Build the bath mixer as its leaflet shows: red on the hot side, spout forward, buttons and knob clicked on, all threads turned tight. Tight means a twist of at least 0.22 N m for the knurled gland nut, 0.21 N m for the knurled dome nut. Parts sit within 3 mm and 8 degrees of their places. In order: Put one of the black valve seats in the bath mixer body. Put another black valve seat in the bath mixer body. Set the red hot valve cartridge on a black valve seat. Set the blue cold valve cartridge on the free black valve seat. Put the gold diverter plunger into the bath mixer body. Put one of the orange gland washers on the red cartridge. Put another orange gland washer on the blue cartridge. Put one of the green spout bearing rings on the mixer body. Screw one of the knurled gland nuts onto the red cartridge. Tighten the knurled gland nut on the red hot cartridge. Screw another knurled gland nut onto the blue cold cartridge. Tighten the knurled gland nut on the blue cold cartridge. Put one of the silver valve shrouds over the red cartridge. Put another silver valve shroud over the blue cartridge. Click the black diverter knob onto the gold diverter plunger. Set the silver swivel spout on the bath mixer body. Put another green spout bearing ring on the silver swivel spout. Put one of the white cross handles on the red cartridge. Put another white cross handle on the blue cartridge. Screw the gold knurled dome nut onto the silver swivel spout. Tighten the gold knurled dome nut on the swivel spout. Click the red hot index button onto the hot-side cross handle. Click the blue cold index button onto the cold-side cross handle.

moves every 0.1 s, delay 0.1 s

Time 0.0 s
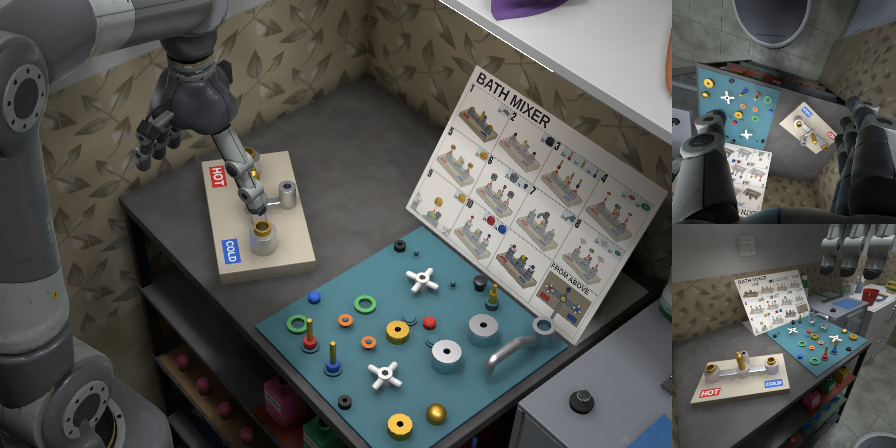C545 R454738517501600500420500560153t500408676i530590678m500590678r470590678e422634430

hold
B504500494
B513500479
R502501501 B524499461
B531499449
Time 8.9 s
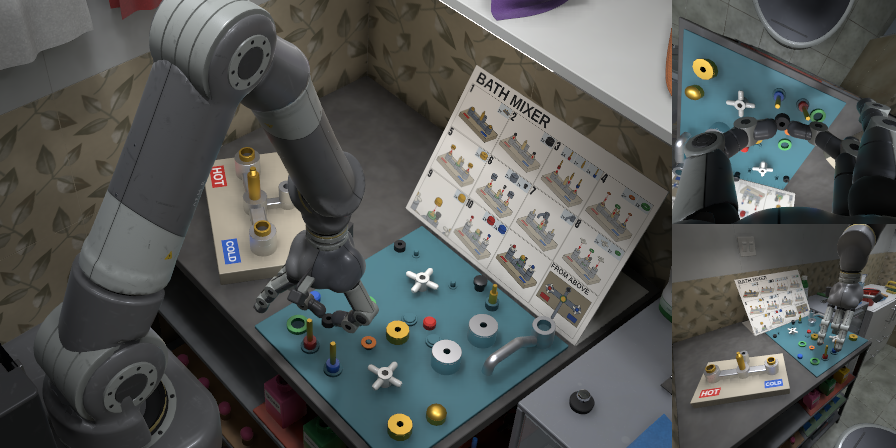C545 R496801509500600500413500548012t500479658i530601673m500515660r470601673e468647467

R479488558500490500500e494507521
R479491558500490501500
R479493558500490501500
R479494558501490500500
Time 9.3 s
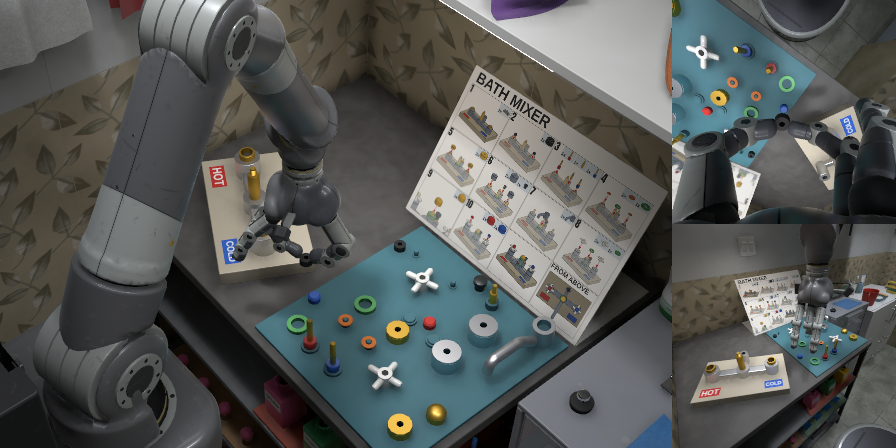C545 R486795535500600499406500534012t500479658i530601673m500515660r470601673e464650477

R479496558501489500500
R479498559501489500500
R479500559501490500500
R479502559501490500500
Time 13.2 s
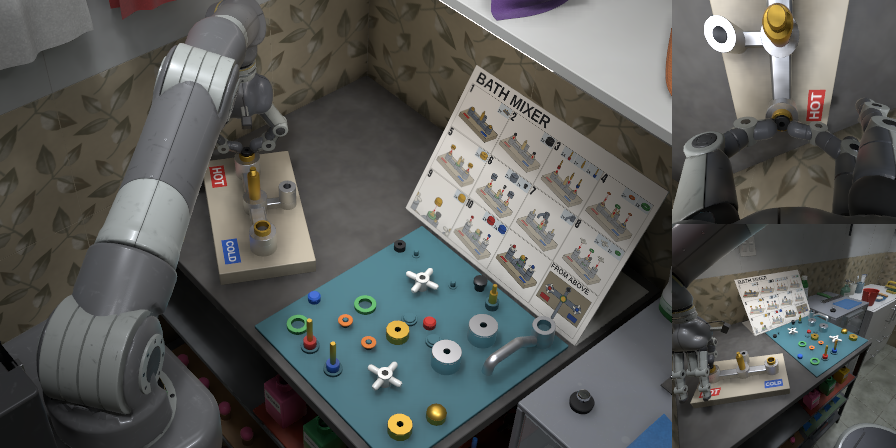C545 R458813617500600500401500487013t500479659i530601673m500515660r470601673e454707525

Rt500494499i500506497m500508500r500506497
Rt500494499i500514491m500509500r500514491
Rt500496500i500516489r500516489
Ri500515489m500504500r500515489
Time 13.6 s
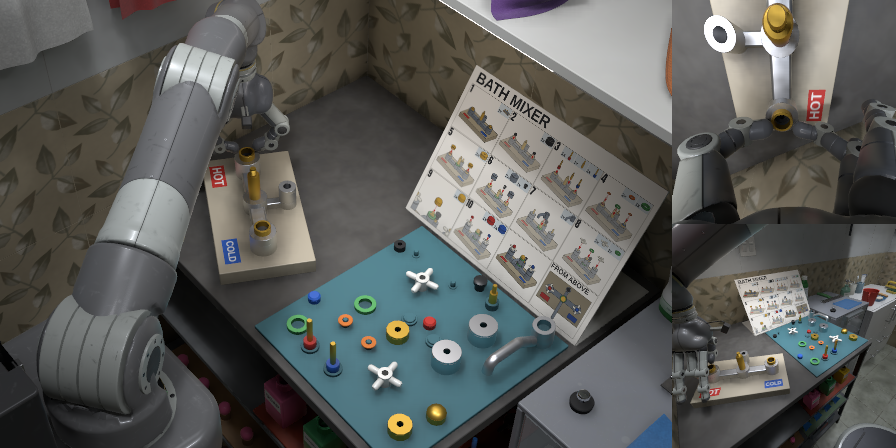C545 R458813617500600500401500487026t500473658i530610668m500523660r470610668e454707525

Ri500510492r500510492
Ri500507495r500507495
R500496499i500504497r500504497
R501488499
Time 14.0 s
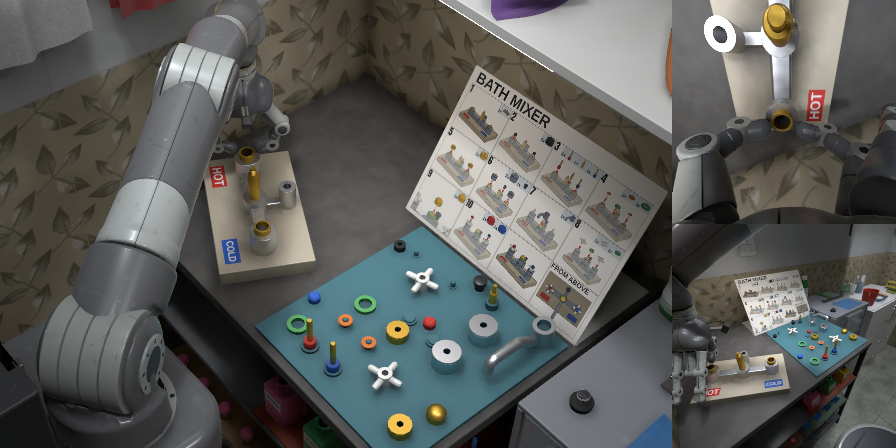C545 R458812617500600500401500487030t500472658i530625657m500525660r470625657e454707525

R507478496
R518471488i500502498r500502498
R531470480500499500500
R543476473499497500500
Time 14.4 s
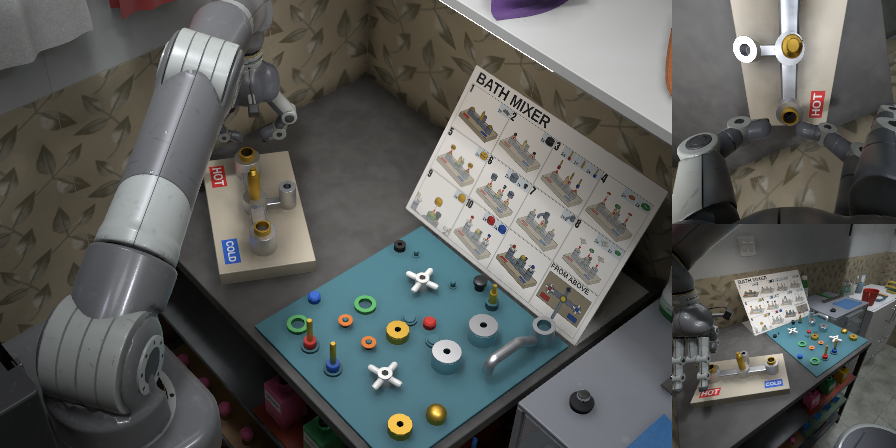C545 R465801612500600501401500486030t500472658i530622659m500525660r470622659e458696520

R549484469499497501500
R551491468499497501500
R552497467500497500500
R552502467500497500500
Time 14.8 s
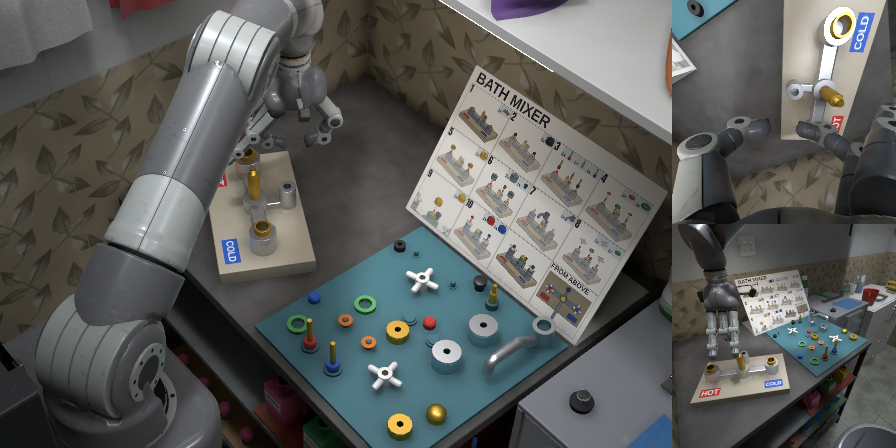C545 R485797600500600500402500481030t500472658i530622659m500525660r470622659e468687512

R551506468499497500500e522493483
R551510468499497500500
R550516469
R548521469500498500500
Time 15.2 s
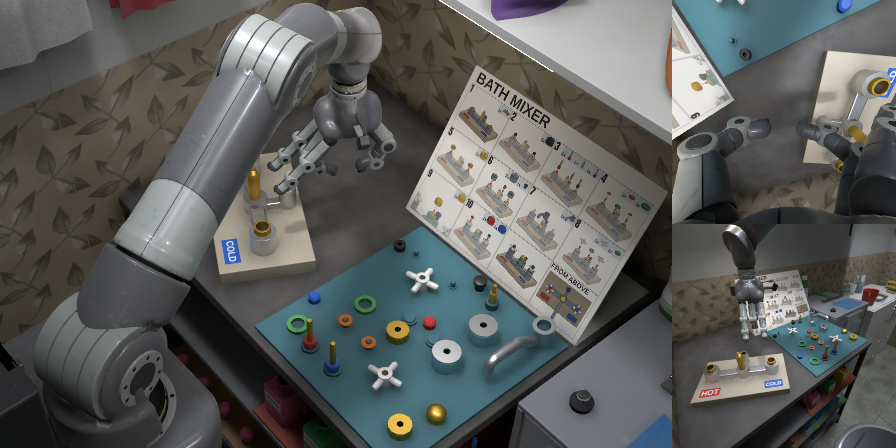C545 R507800585500600500403500477030t500472658i530622659m500525660r470622659e479683504

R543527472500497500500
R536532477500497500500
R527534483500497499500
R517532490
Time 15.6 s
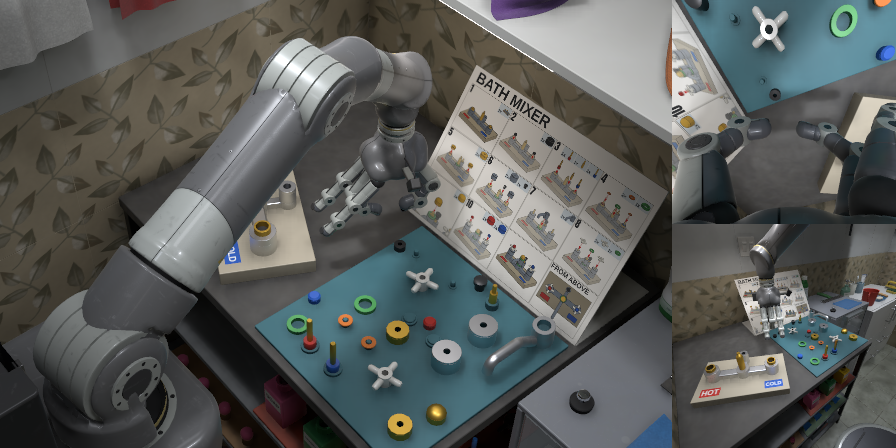C545 R526815573499600500404499472030t500472658i530622659m500525660r470622659e492690499

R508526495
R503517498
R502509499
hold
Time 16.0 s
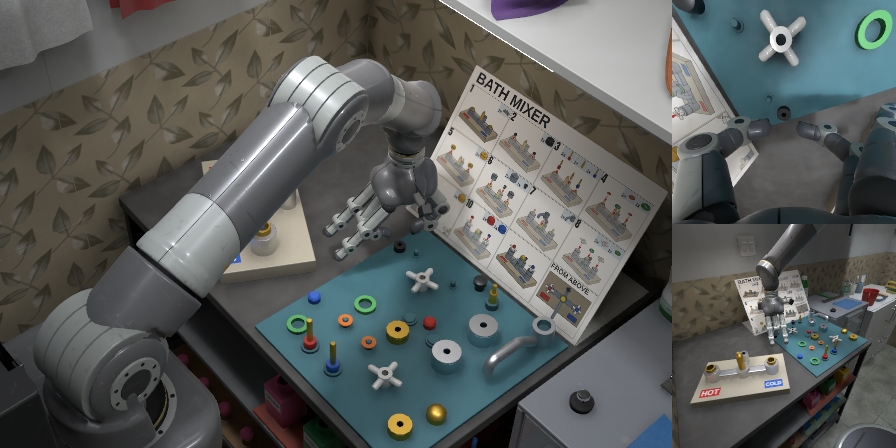C545 R529823572500600500404500472030t500472658i530622659m500525660r470622659e494696500

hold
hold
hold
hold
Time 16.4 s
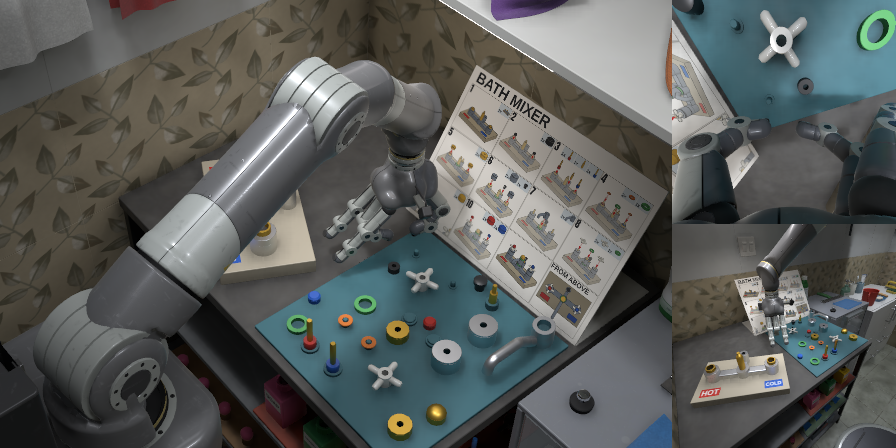C545 R529823572500600500404500472030t500472658i530622659m500525660r470622659e494696500

hold
hold
R499495498
R498491494500499500500
R495491484500498500500
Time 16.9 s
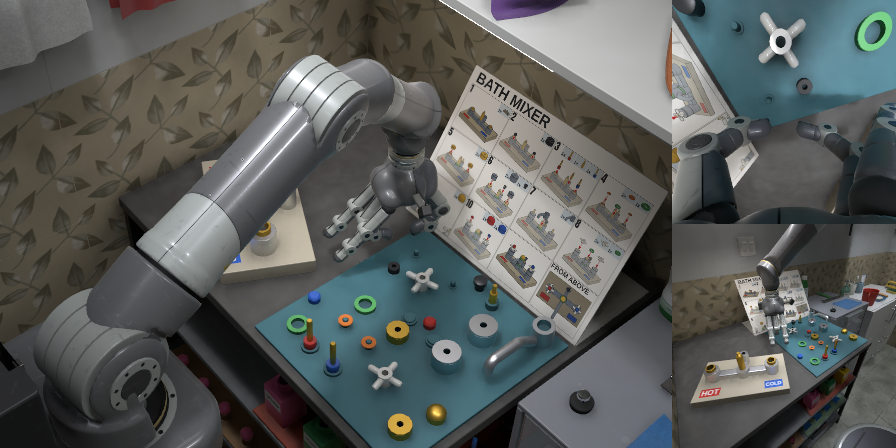C545 R529822571500600500404500472030t500472658i530622659m500525660r470622659e494695499

R492495475500497500500
R492501474500497501500
R494507479500498501500
R497508487499498500500
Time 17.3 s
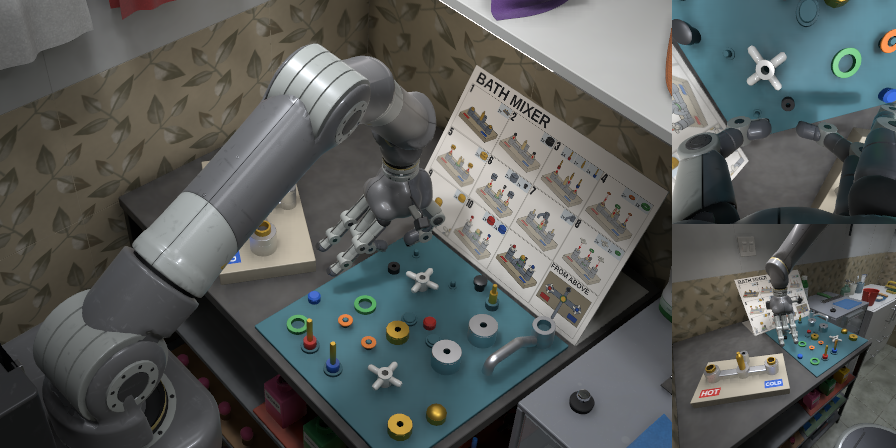C545 R526821561500600500405500468030t500472658i530622659m500525660r470622659e495687494

R498507494499499500500
hold
hold
R500500499
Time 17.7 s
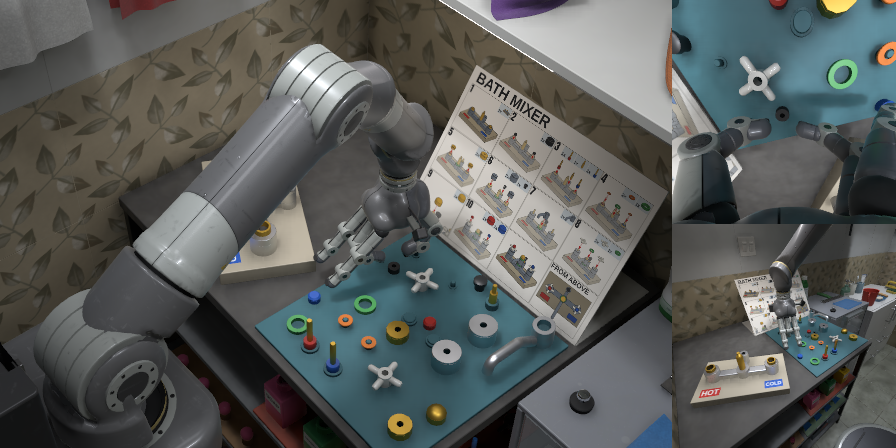C545 R525823559500600500406500467030t500472658i530622659m500525660r470622659e495687493

hold
hold
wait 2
R500504501
R500508501
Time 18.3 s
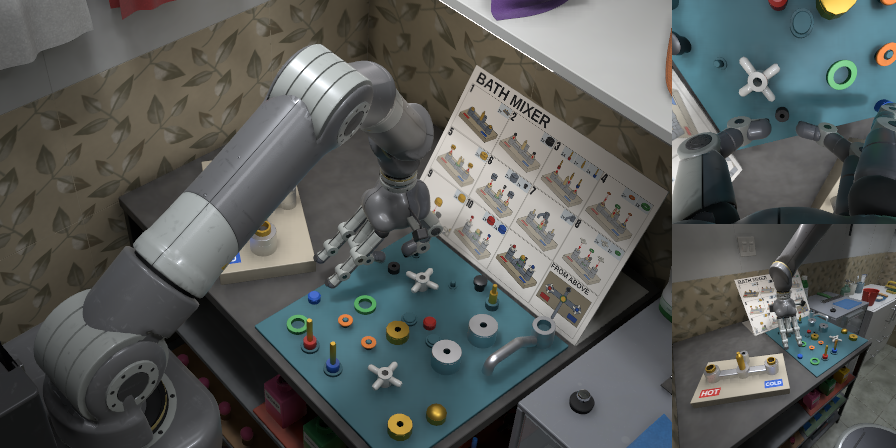C545 R525824559500600500406500467030t500472658i530622659m500525660r470622659e495686493

R500512500
R500513500
R500510500
R500506501
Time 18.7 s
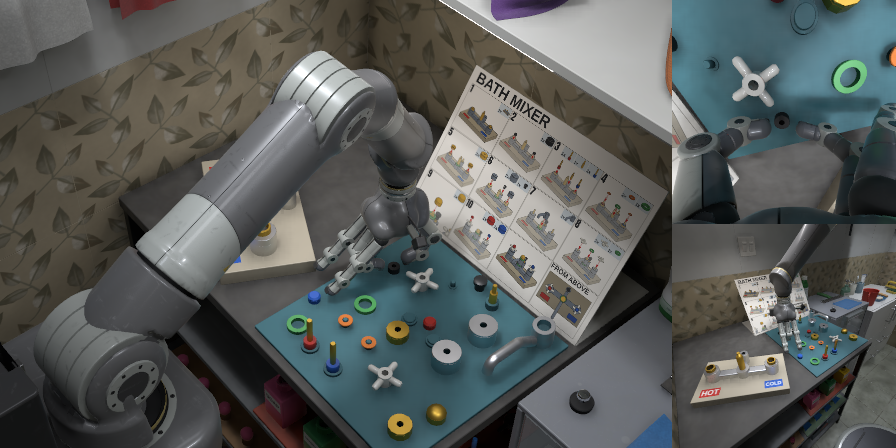C545 R525829559500600500406500467030t500472658i530622659m500525660r470622659e496691495

hold
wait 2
Rt500505500m500495501r500502498
hold
Rt500505500m500495500
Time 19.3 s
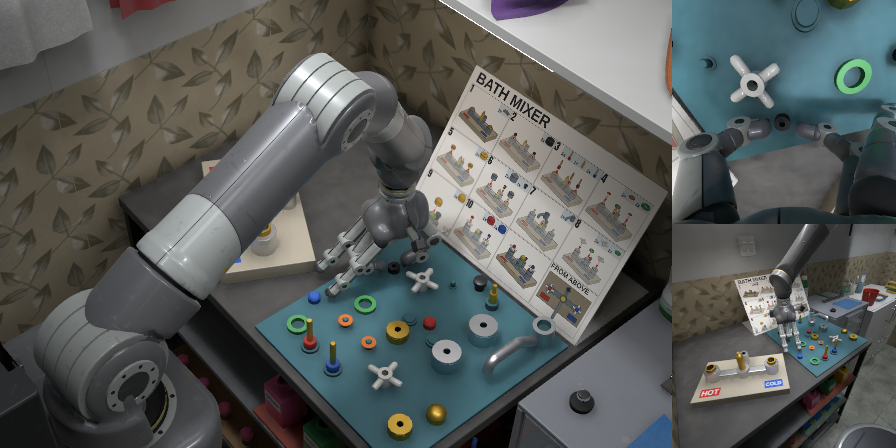C545 R525830559500600500406500467028t500473658i530622659m500524660r470622659e496691495

Rt500504500m500494500r500503497
Rm500494500
Rt500503500m500495500
Rt500504499m500494499
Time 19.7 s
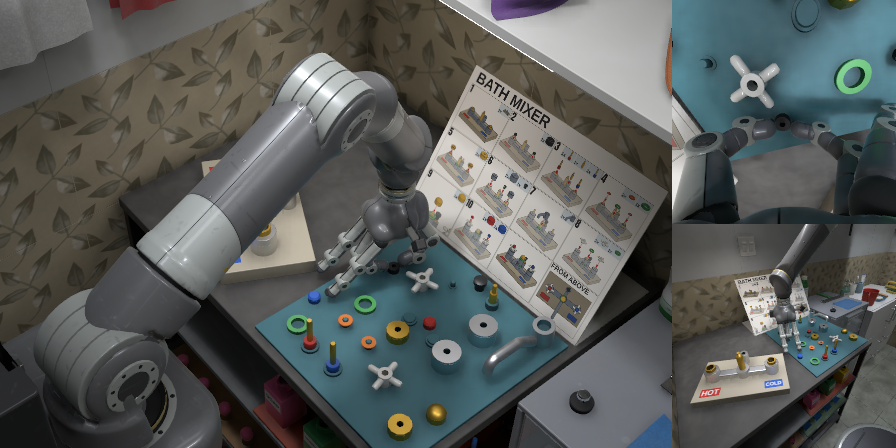C545 R525830559500600500406500467016t500478658i530622659m500517661r470621660e496691495

Rt500500499i500502498m500498499
Rt500501498i500500499m500495497r500501499
Rt500502498i500496504r500497503
R500497500t500503498i500494505m500494497r500494504
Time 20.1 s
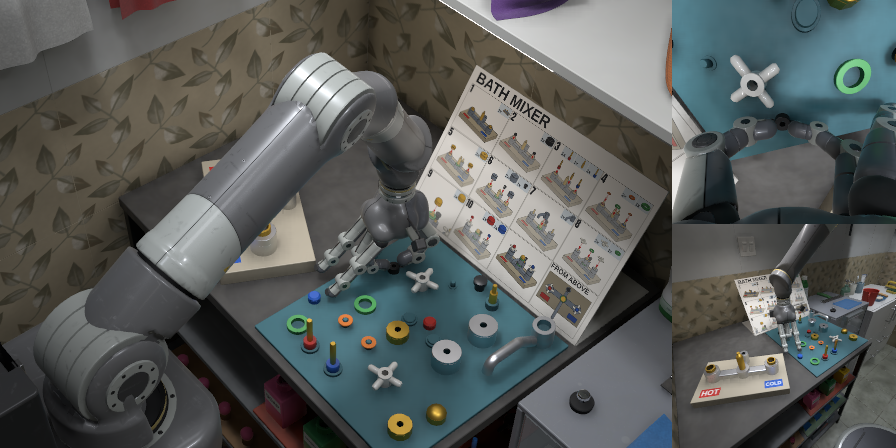C545 R525830559500600500406500467013t500479658i530620661m500515660r470620661e496691495

R500491500i500495504m500495498r500494504
R494480501i500495504r500494505
R485468502i500496503r500492505
R472464504i500497502r500492505
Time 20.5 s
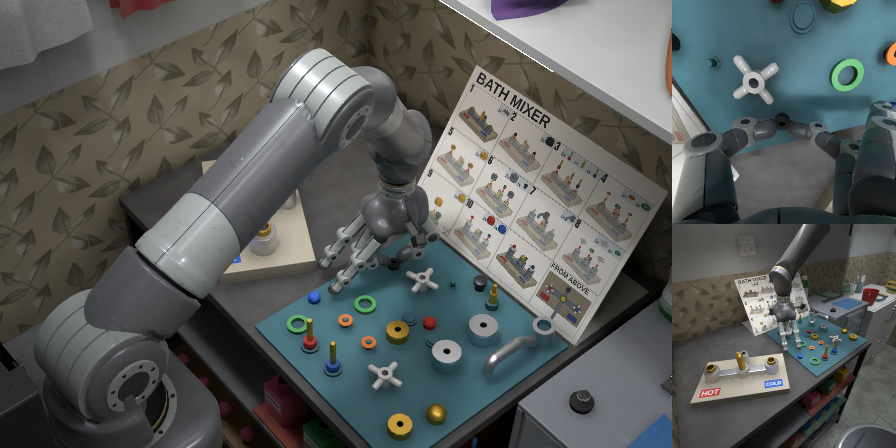C545 R523823559500600500406500467013t500479658i530614666m500514660r470613667e493684493

R461466506500501500500
R453471507t500503499r500495503
R449475508499501501500i500498501r500495503
R447481508499501501500i500497502
